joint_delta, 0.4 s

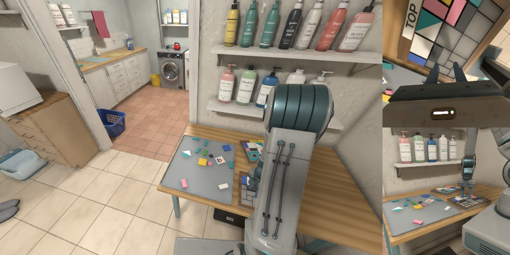R joints 5 26 -19 135 25 21 24, 384 -135 62, 1 0 -100, -94 -34 -1, 35. Torso joints 485. Base. Camera 9 154 748, 78 4 -62, 5 -100 0

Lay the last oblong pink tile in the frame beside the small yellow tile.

R379484553515437489479500 B500500500
